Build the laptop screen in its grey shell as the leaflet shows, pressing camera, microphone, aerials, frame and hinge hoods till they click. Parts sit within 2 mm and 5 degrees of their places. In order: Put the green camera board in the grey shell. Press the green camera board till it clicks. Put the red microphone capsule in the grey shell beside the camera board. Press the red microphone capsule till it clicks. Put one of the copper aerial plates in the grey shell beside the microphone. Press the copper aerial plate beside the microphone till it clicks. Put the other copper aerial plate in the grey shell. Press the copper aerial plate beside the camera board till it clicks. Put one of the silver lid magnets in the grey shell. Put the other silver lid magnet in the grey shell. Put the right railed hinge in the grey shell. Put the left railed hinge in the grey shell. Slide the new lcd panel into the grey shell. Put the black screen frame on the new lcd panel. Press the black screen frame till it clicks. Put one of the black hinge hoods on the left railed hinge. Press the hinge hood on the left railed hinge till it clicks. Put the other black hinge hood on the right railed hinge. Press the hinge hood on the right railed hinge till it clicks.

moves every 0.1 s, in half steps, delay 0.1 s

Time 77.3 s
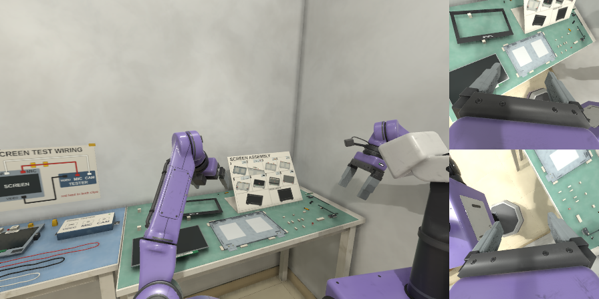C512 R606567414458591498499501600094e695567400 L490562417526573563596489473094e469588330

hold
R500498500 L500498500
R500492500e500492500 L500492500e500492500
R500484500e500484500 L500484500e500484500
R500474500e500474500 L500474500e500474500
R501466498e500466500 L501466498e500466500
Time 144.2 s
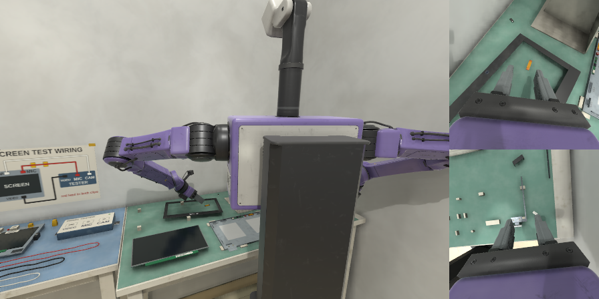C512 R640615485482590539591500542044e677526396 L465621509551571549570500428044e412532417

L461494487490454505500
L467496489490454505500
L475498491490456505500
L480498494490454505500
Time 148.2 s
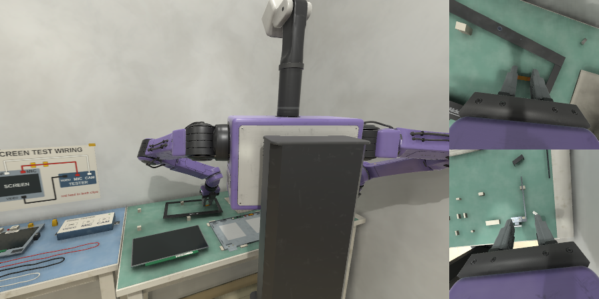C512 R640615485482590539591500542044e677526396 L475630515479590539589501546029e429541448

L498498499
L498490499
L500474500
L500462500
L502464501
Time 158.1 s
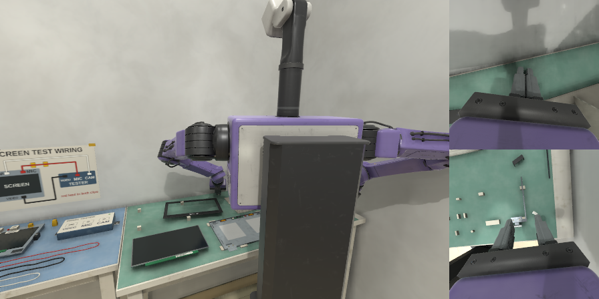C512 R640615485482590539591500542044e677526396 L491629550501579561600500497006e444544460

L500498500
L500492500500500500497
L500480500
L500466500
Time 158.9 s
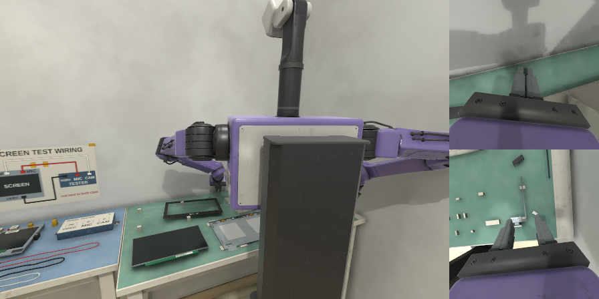C512 R640615485482590539591500542044e677526396 L491623550502579561600500497006e442540460

hold
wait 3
L496500491500508500500
L492500479500516500500
L485498460501530498500
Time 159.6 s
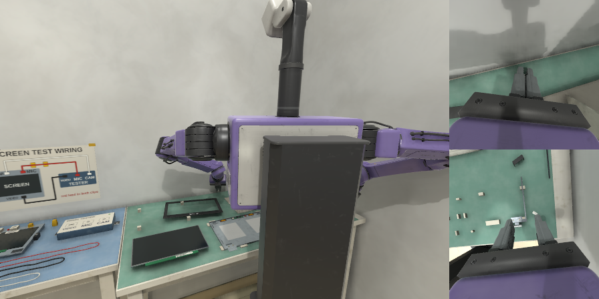C512 R640615486482590539591500542044e677526396 L491622550503579561600500495006e440540459

L481498448501540498500e442490454
L476498440501546498500
L477498438500550500500
L479500437498550499500
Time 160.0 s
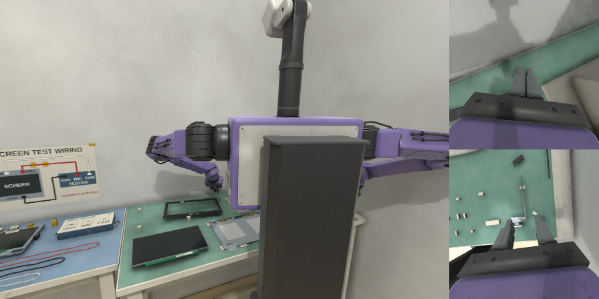C512 R640615485482590539591500542044e677526395 L488622541516579560596500473006e431537451

L479500437498550499500
L477502436498550499500
L477502436498550499500
L477502436500550500500e472472466
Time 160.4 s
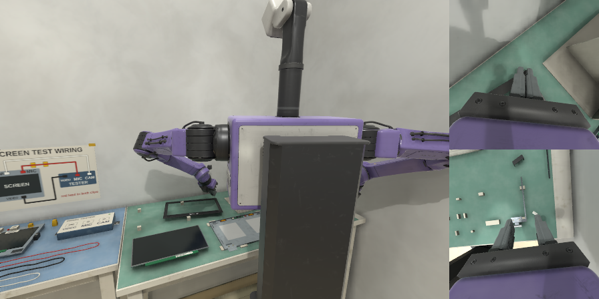C512 R640615485482590539591500542044e677526395 L484622530533579552585500447006e424531445

L477504438500548500500
L477508438500550500500
L481512441499548497500
L484516450499540497500
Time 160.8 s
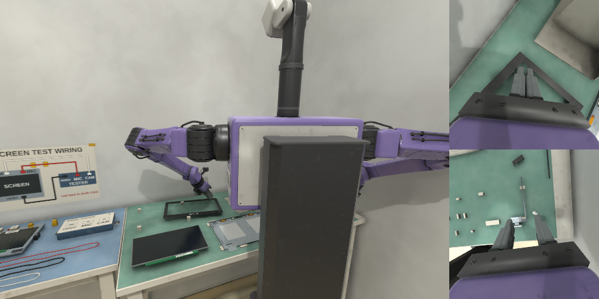C512 R640615485482590539591500542044e677526395 L480623520546579541566500425006e420531438

L489520465501528498500
L493522481501516498500
L496522491
L499518497500502500500
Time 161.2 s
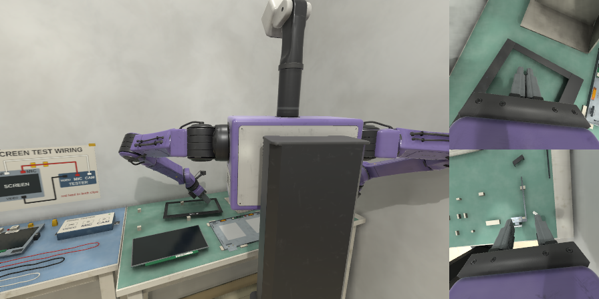C512 R640615485482590539591500542044e677526395 L478627514553578533553500415006e419535435

L500514500
hold
L500504500500500500510
L500500500500500500508
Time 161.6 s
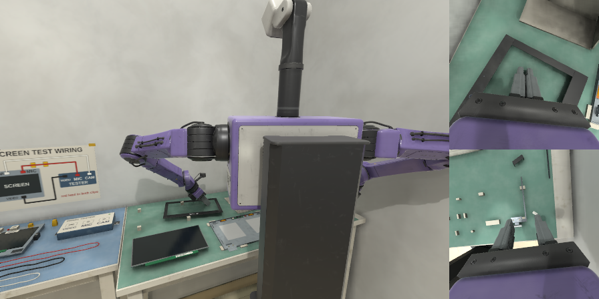C512 R640615485482590539591500542044e677526395 L478629514553578533553500415006e419536435

hold
hold
L500498500
L500488500
L500478500
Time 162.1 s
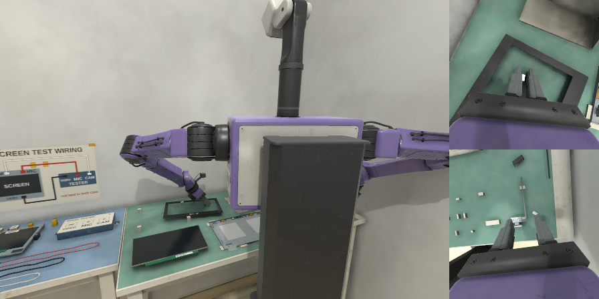C512 R640615485482590539591500542044e677526395 L478629514553578533553500415014e419536435

L500478500
L500486500
hold
hold
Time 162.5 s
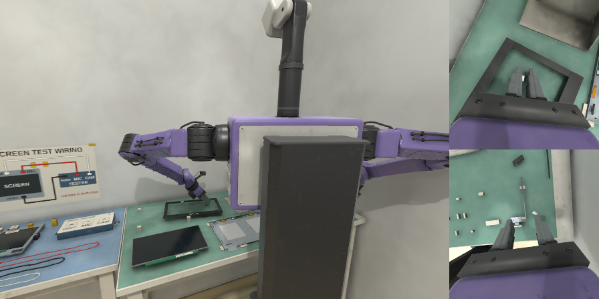C512 R640615485482590539591500542044e677526395 L478626514553578533553500415014e418534435

hold
L500486500499492502516
L499472502499482502500
L499468502498470503500
L497476501495462504500
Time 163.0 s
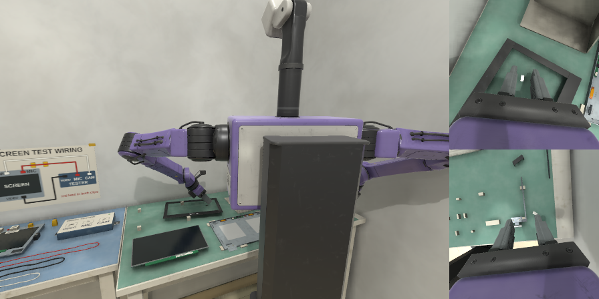C512 R640615486482590539591500542044e677526395 L478623514550579535558500419030e417531434

L497484501495456504500
L497488501495454504500
L499490502495452504500
L499492502495452504500
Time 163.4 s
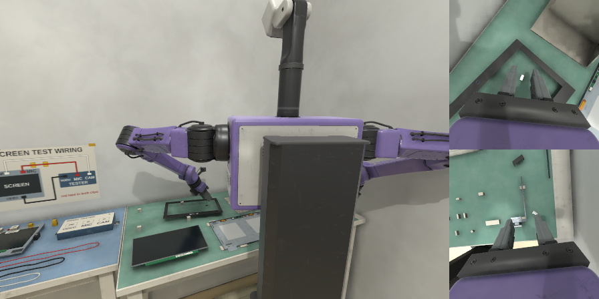C512 R640615485482590539591500542044e677526395 L477620514538581544576499435030e417526434

L496492502496452502500
L493496503496452502500
L495496504496452502500
L495498504495452504500
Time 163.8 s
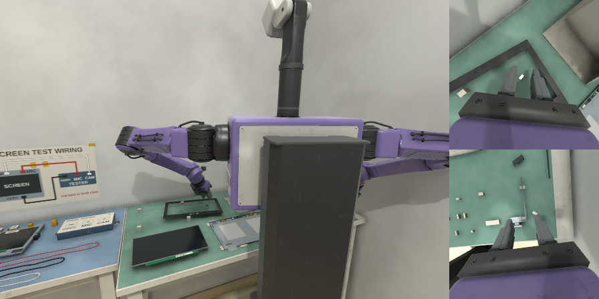C512 R640615485482590539591500542044e677526395 L477619514524583550591499459030e417528434

L497498501493452503500
L496500502494452501500
L497500501493452500500
L496500502494452501500
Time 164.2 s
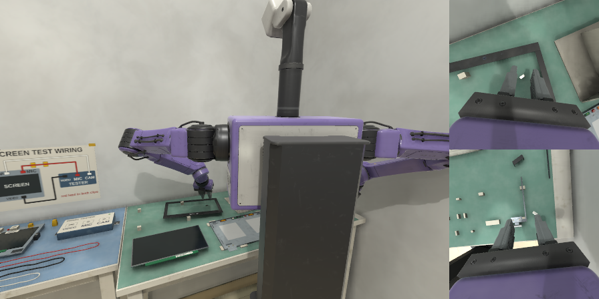C512 R640615485482590539591500542044e677526395 L476619515508585552599499486030e419530437

L497502501494452501500
L497504501494452501500
L497506501494454498500e521512530
L497506501494454498500
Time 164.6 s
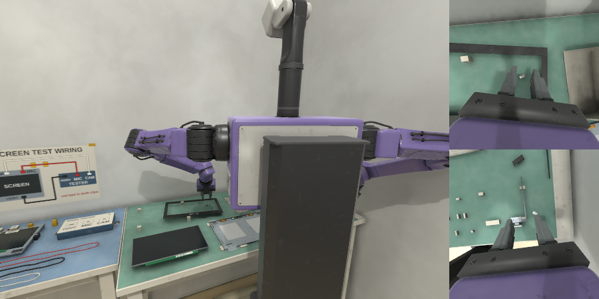C512 R640615485482590539591500542044e677526395 L476619515493587549599499514030e423531443

L497510501494454498500
L496510502494454498500
L497512501494456498500
L497512501494462498500
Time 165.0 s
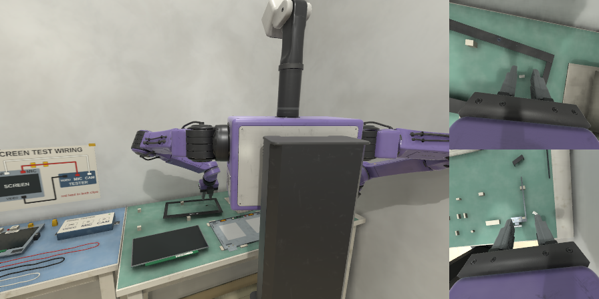C512 R640615485482590539591500542044e677526395 L475621515482589543592499540030e426533448

L498510499496474500500
L500508500
L500504500500496500500
L500502500
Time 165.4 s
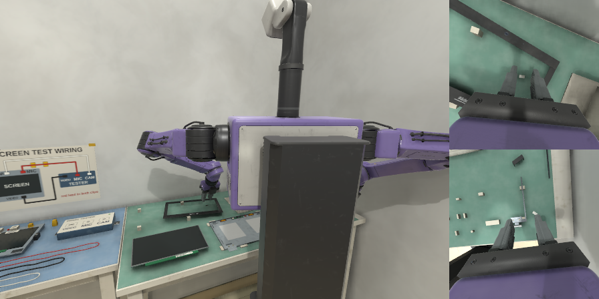C512 R640615485482590539591500542044e677526395 L475623515477590537585500553030e429534450

hold
hold
L498514499500500500493
L498528499500498500500
L498536499
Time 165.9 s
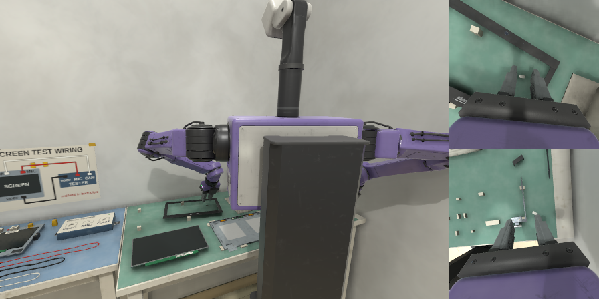C512 R640615485482590539591500542044e677526395 L475624515477590538585500553023e429535450

L498532499
L500522500
L501514498
hold
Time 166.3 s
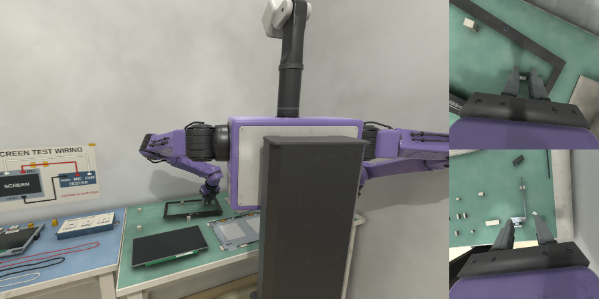C512 R640615486482590539591500542044e677526395 L475629515476590537584500554023e430537451

hold
hold
L500500500500500500487
hold
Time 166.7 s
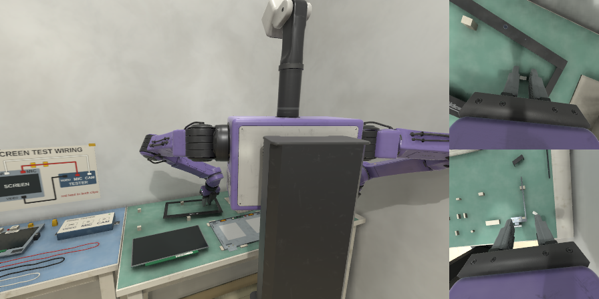C512 R640615485482590539591500542044e677526395 L475630515476590538584500554021e430537451

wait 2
L500498500
L500492500500500500497
L500480500500500500497
L500466500500500500506
